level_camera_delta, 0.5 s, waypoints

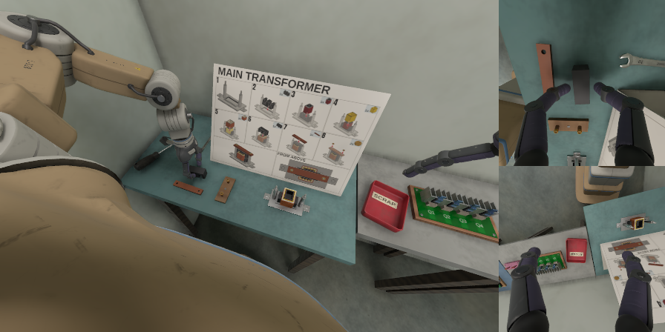R 344 270 138, 0 100 0, -83 0 55, 126, tips 0 -74 146, 0 74 147. L -193 555 379, 0 100 0, 24 0 97, 36, tips 0 27 146, 0 -26 147. Base. Head 34 55. Camera 1496, 0 82 58, 100 0 0

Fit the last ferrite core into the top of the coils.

R500500500500500500500i500500500 L500500500500500500482t500489500i500509500 B500500500
